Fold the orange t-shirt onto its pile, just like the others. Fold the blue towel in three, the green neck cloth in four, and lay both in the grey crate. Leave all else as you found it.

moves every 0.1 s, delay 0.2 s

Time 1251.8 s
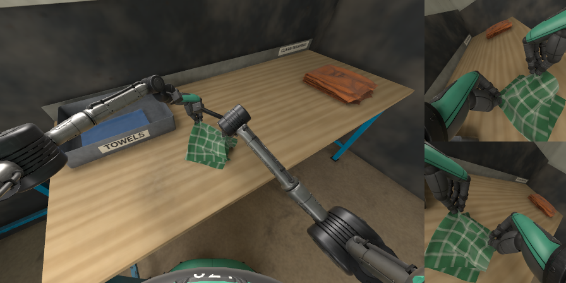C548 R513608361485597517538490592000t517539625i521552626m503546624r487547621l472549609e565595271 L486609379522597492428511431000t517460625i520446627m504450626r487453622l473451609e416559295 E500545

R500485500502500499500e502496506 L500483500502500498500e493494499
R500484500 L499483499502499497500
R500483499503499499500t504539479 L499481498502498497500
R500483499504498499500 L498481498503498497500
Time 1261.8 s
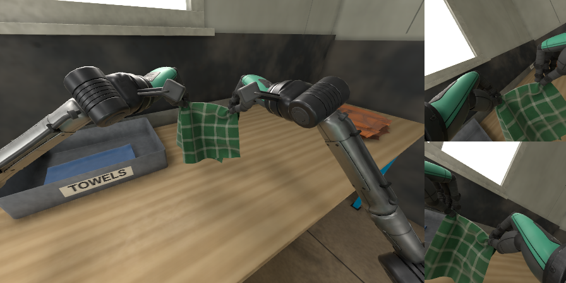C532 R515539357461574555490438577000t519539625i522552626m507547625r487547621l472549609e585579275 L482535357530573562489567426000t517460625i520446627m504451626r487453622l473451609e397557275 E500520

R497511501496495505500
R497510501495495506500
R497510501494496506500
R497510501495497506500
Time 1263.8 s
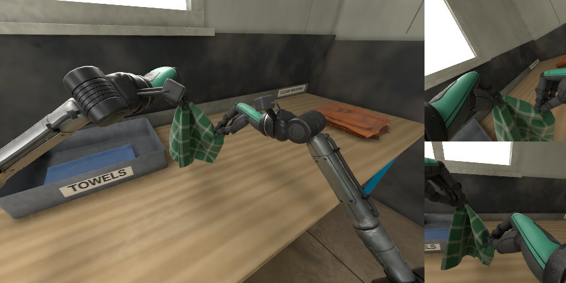C532 R507555357431567525492458590000t519539625i522553626m507547625r487547621l472549609e581587270 L482535357530573562489567426000t517460625i520446627m504451626r487453622l473451609e397557275 E500520

Rt496473501i500531502m499539503r498533502l500530502
Rt497462500i500539500m500541501r500535499l501532499
Rt498465500i498530498m500527498r502523498
Rt499484499i498516497m499510498r502512498l502513496
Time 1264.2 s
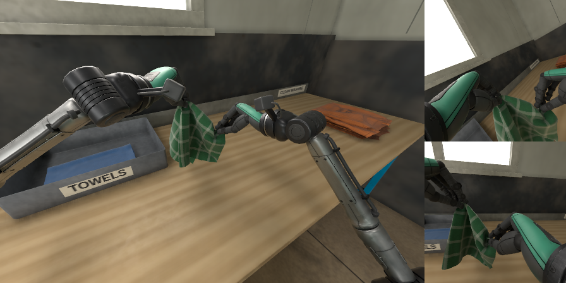C532 R507555357431567525492458590010t517536624i522559628m504563627r485567624l469568612e581587270 L482535357530573562489567426000t517460625i520446627m504451626r487453622l473451609e397557275 E500520

Ri499508497
Ri500503498
hold
hold
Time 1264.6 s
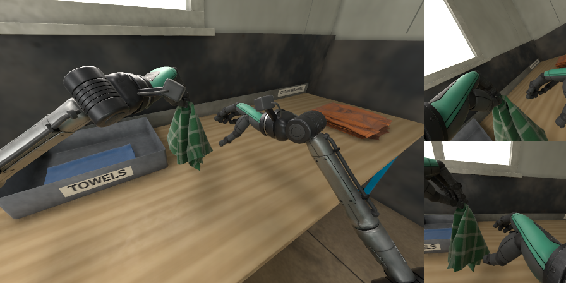C532 R507555357431567525492458590073t515502625i521591626m504590626r487591622l473589609e581587270 L482535357530573562489567426000t517460625i520446627m504451626r487453622l473451609e397557275 E500520

hold
hold
hold
hold
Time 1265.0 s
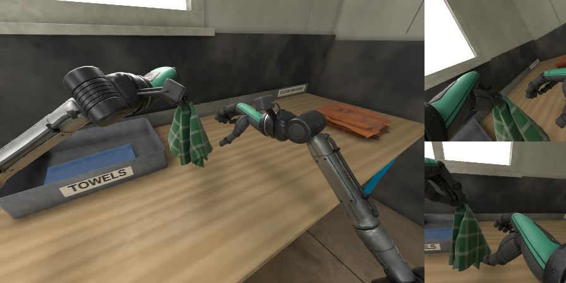C532 R507555357431567525492458590073t515502625i521591625m504590626r487591622l473589609e581587270 L482535357530573562489567426000t517460625i520446627m504451626r487453622l473451609e397557275 E500520

hold
hold
hold
hold
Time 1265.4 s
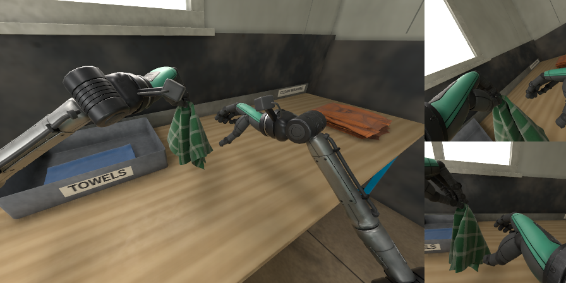C532 R507555357431567525492458590073t515502625i521591625m504590626r487591622l473589609e581587270 L482535357530573562489567426000t517460625i520446627m504451626r487453622l473451609e397557275 E500520

hold
hold
hold
hold
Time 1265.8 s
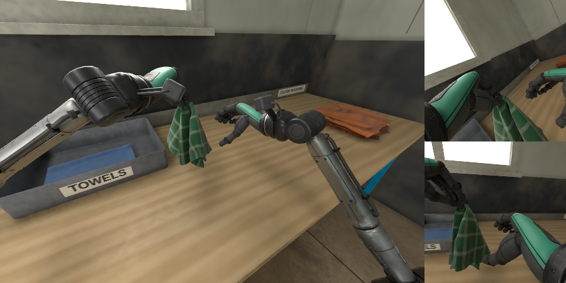C532 R507555357431567525492458590073t515502625i521591625m504590626r487591622l473589609e581587270 L482535357530573562489567426000t517460625i520446627m504451626r487453622l473451609e397557275 E500520

hold
hold
hold
hold
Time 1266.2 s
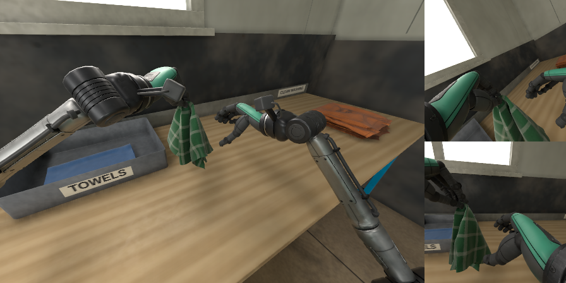C532 R507555357431567525492458590073t515502625i521591625m504590626r487591622l473589609e581587270 L482535357530573562489567426000t517460625i520446627m504451626r487453622l473451609e397557275 E500520

hold
hold
hold
hold
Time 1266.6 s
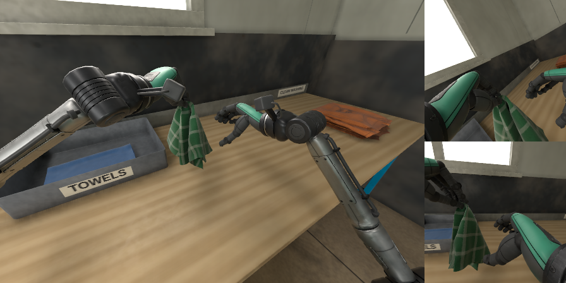C532 R507555357431567525492458590073t515502625i521591625m504590626r487591622l473589609e581587270 L482535357530573562489567426000t517460625i520446627m504451626r487453622l473451609e397557275 E500520

hold
hold
hold
hold
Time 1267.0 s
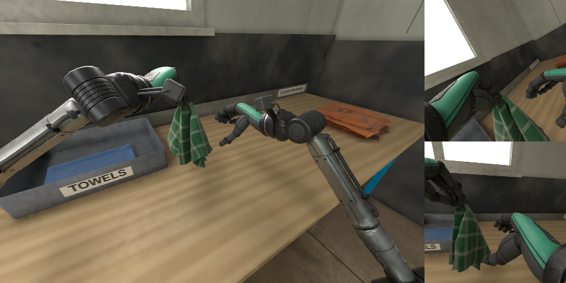C532 R507555357431567525492458590073t515502625i521591625m504590626r487591622l473589609e581587270 L482535357530573562489567426000t517460625i520446627m504451626r487453622l473451609e397557275 E500520

hold
hold
hold
hold
